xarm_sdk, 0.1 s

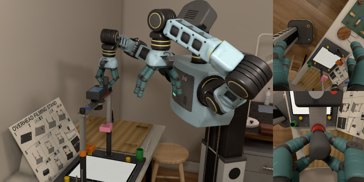R 369 -264 392, 4 -1 -100, 85 -53 4, 11, tips 19 -13 129, 19 14 130, -19 4 127, -19 -5 127. L 312 235 512, 0 0 -100, 100 0 0, 112, tips 19 66 131, 19 -66 131, -19 -66 131, -19 66 131. Base. Camera 683 1182 820, -29 -91 -29, -96 29 4
right.set_servo_cartesian([368.9, -264.4, 392.3, 177.8, -1.0, 57.9])
right.set_gripper_position(81)
right.move_thumb(18.7, -13.0, 129.3)
right.move_index(18.6, 13.9, 130.1)
right.move_middle(-18.6, 4.2, 126.8)
right.move_ring(-18.6, -5.2, 126.9)
left.set_servo_cartesian([312.1, 234.9, 512.4, -179.9, 0.2, 90.0])
left.set_gripper_position(850)
left.move_thumb(18.6, 66.1, 131.0)
left.move_index(18.6, -66.1, 131.0)
left.move_middle(-18.6, -66.1, 131.0)
left.move_ring(-18.6, 66.1, 131.0)
base.move(0.0, 0.0, 0.0)

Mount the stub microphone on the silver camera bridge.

right.set_servo_cartesian([368.5, -264.1, 380.0, 177.9, -1.0, 58.0])
right.set_gripper_position(0)
right.move_thumb(18.7, 12.2, 115.6)
right.move_index(17.6, -27.1, 99.6)
right.move_middle(-18.6, -24.8, 104.3)
right.move_ring(-18.6, 24.8, 104.1)
left.set_servo_cartesian([311.9, 235.0, 512.4, -179.9, 0.2, 90.0])
base.move(-0.1, -0.2, 0.0)
